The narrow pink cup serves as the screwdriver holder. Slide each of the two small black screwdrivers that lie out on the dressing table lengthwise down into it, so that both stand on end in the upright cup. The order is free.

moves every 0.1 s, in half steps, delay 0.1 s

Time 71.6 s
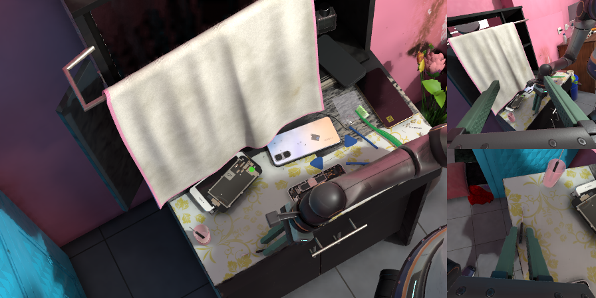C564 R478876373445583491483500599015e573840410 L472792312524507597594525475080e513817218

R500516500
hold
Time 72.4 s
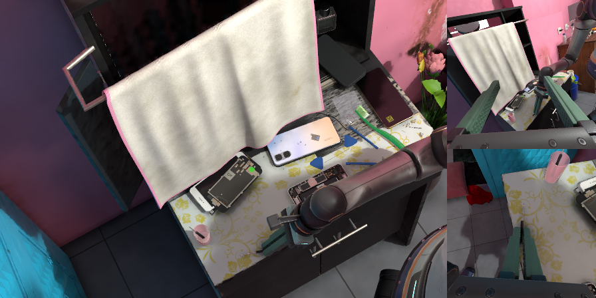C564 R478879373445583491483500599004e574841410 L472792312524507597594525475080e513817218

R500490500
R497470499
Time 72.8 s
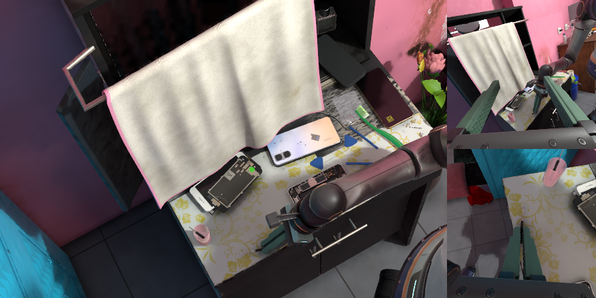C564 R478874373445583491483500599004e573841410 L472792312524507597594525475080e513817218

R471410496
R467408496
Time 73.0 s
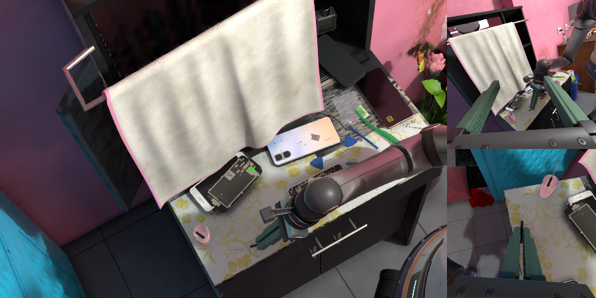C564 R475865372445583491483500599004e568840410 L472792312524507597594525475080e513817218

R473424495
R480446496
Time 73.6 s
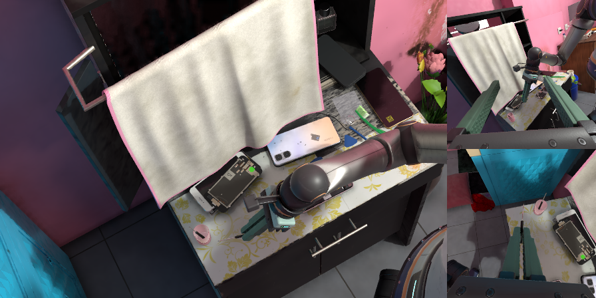C564 R470850371445583491483500599004e555835410 L472792312524507597594525475080e513817218

R500502500487520497500e499494507
R500502500470542495500e496492511
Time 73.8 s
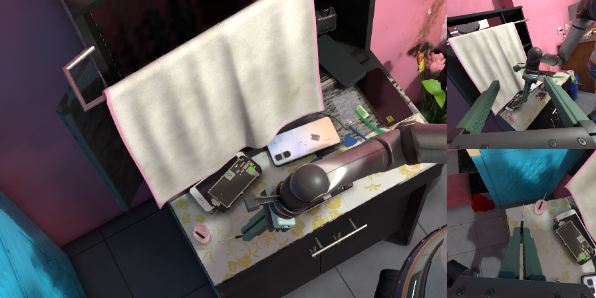C564 R470850371445583491485501599004e555835410 L472792312524507597594525475080e513817218

R500500500456564493500e498496505
R500500500447580488500e498500501
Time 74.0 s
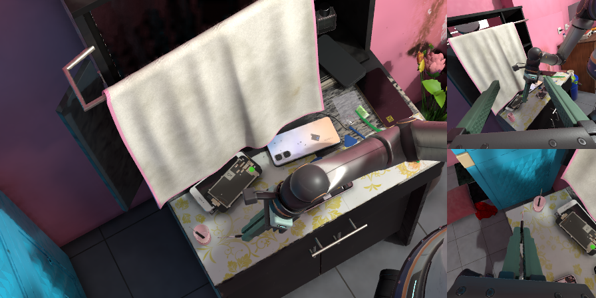C564 R470850371445583490505515599004e555834411 L472792312524507597594525475080e513817218

R500500500443586488500e500504491
R498500501441586489500e502506490
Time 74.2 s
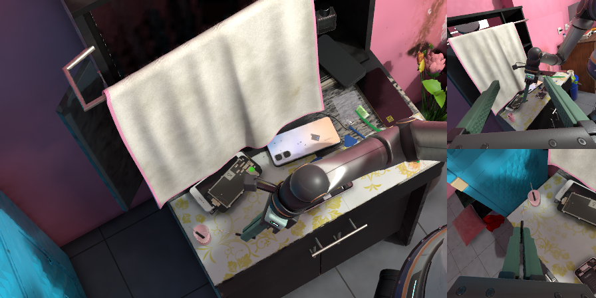C564 R470850371445583491536533587004e555834412 L472792312524507597594525475080e513817218

R500500500441588489500e502504495
R500500500441588489500e499500498
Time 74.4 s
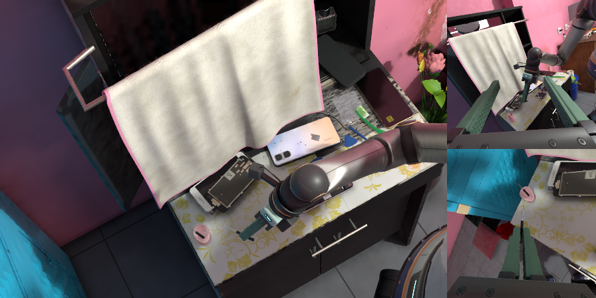C564 R470850371445583490562548562004e555835410 L472792312524507597594525475080e513817218

R500500500441588489500e499500498
R500500500443586488500e499500498
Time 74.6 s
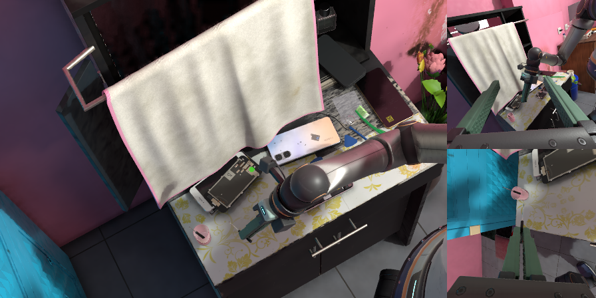C564 R470850371445583491579556526004e555835410 L472792312524507597594525475080e513817218

R500500500440586487500e500504491
R499498498441586489500
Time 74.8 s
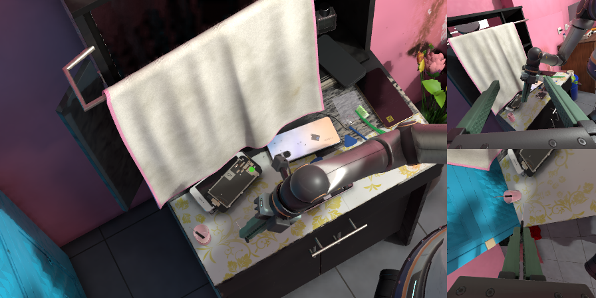C564 R470850371445583491583554487004e555835410 L472792312524507597594525475080e513817218

R499498498448578490500
R498498501455566491500
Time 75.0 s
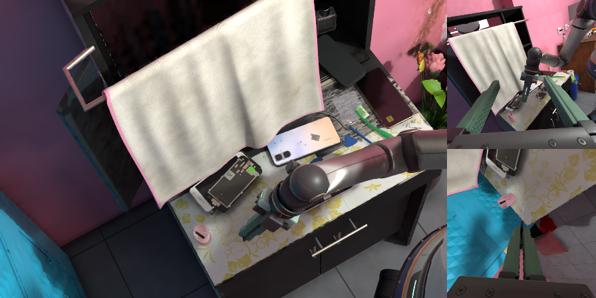C564 R470850371445583490578547459004e556837407 L472792312524507597594525475080e513817218

R489500505467542496500
R479500511479520502500e504504494
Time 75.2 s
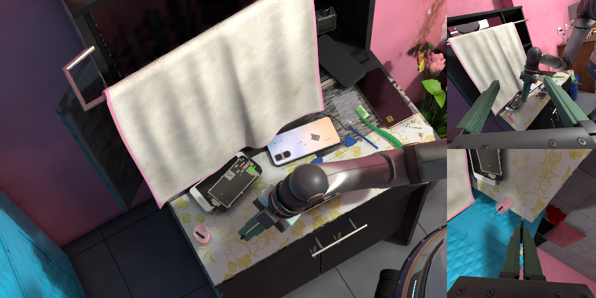C564 R470850371445583490565535433004e557840401 L472792312524507597594525475080e513817218

R463498516477514507500
R453496521470514508500e501506484
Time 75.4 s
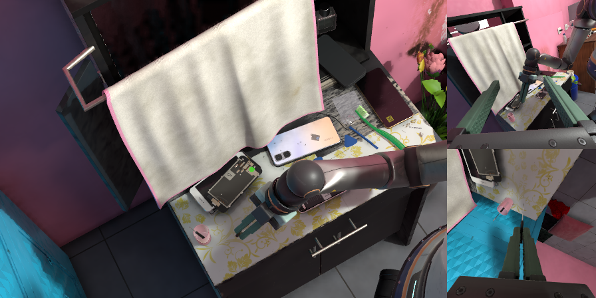C564 R467850373443581487558528424004e557841399 L472792312524507597594525475080e513817218

R451498522466514508500e499506476
R452498524467516510500e498504483
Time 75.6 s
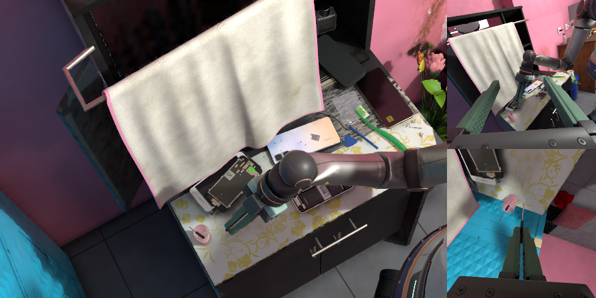C564 R461849375440577480553520418004e557841398 L472792312524507597594525475080e513817218

R450496525469518509500
R449496523467516510500
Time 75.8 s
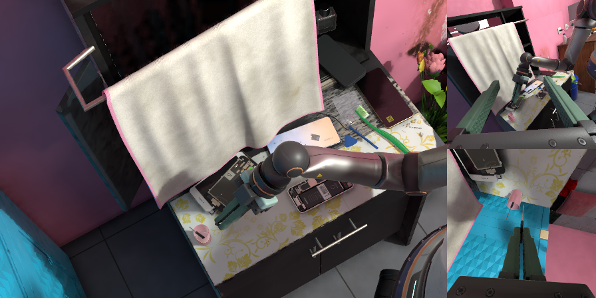C564 R456849378436572475547511412004e557841396 L472792312524507597594525475080e513817218

R453498521467516510500
R461500520469516509500
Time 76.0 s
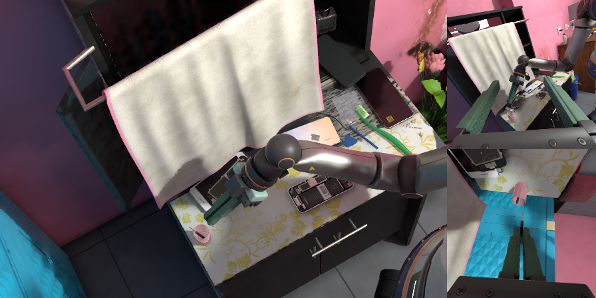C564 R450849381431566470541501409004e555841395 L472792312524507597594525475080e513817218

R470502515475514508500
R480504510482510504500
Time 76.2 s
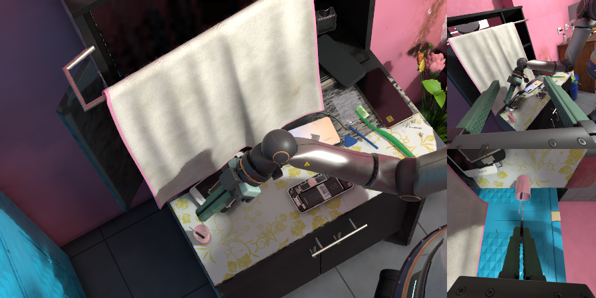C564 R446849382428560467536492407004e554841393 L472792312524507597594525475080e513817218

R491504504
R498500501498502501500
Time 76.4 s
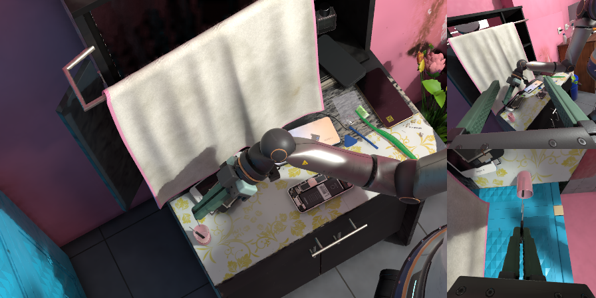C564 R445850383426557466533487407004e554841392 L472792312524507597594525475080e513817218

hold
hold
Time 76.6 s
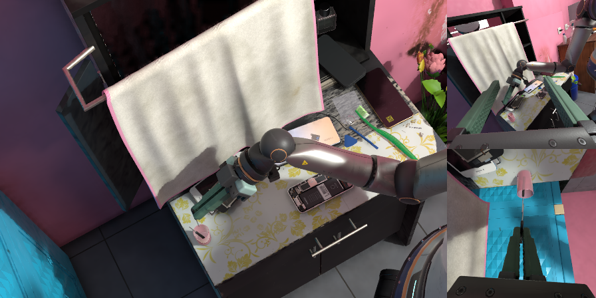C564 R445850383425557466533487406004e554842392 L472792312524507597594525475080e513817218

R500508500
R499516498
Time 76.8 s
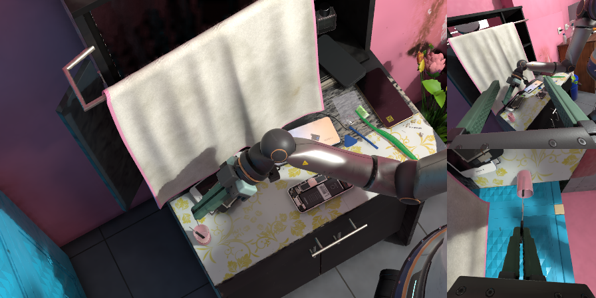C564 R445850383425557466533487406004e554842392 L472792312524507597594525475080e513817218

R498524496
R496530497
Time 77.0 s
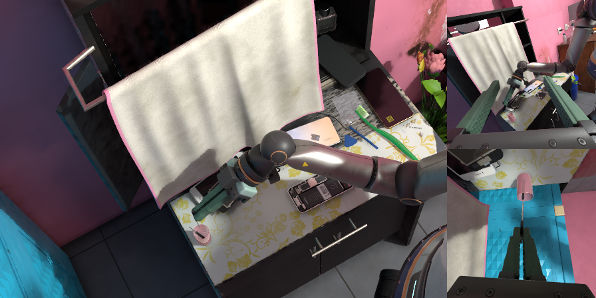C564 R444852383425557466533487406004e555842391 L472792312524507597594525475080e513817218

R497536499
R498538501
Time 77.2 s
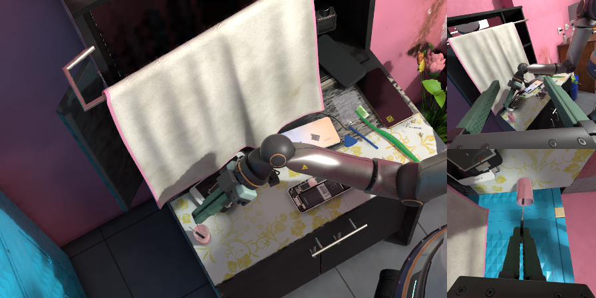C564 R444855383425557466533487406004e555842391 L472792312524507597594525475080e513817218

R500536500
R500534500
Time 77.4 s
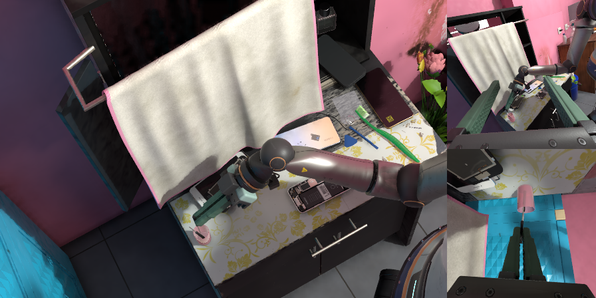C564 R444860383425557466533487406004e556843390 L472792312524507597594525475080e513817218

R501524502
R501514502
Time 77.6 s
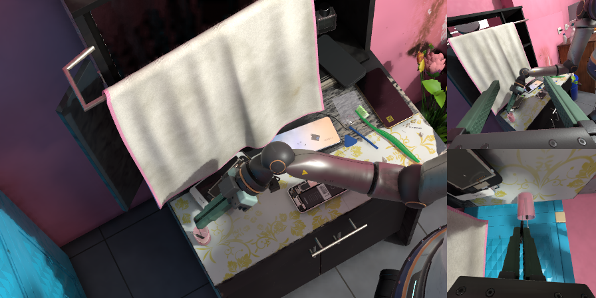C564 R444863383425557466533487406004e557843390 L472792312524507597594525475080e513817218

hold
R500502500
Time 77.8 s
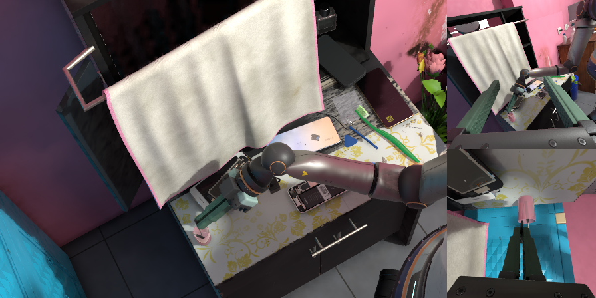C564 R444864383425557466533487406004e557843390 L472792312524507597594525475080e513817218

hold
hold
R500500500500500500514
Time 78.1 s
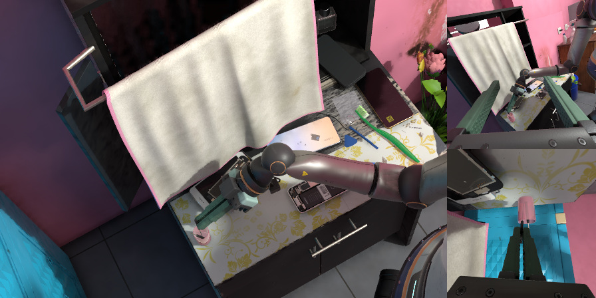C564 R444865383425557466533487406004e557843390 L472792312524507597594525475080e513817218

R500500500500500500512
hold
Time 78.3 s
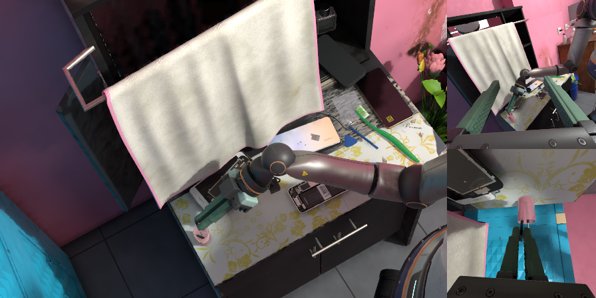C564 R444865383425557466533487406012e557843390 L472792312524507597594525475080e513817218

hold
R500498500
R506494504
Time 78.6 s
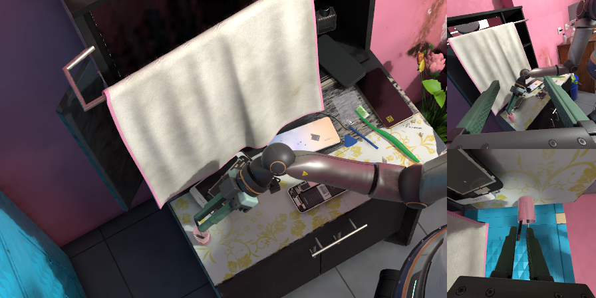C564 R444865383425557466533487406016e557843390 L472792312524507597594525475080e513817218

R514488506
R526476512
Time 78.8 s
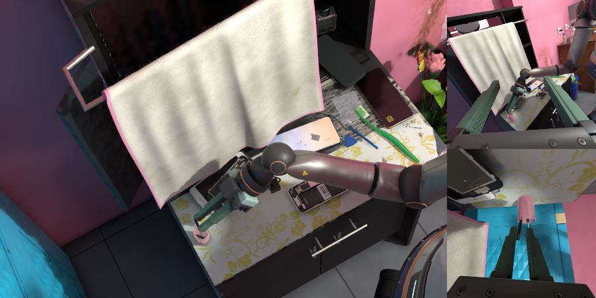C564 R445864383425557466533487406016e558843390 L472792312524507597594525475080e513817218

R536460518500500500540
R541444520498500501540
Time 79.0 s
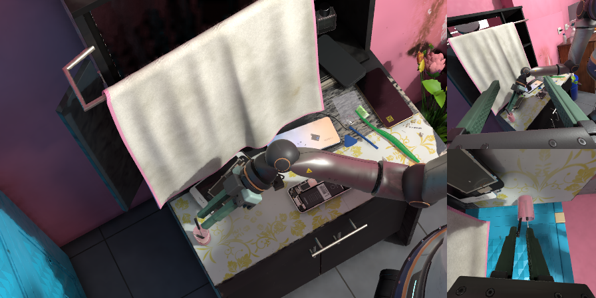C564 R447862385425557466533487406016e560844391 L472792312524507597594525475080e513817218

R543434519497500499540
R540430518499498498540
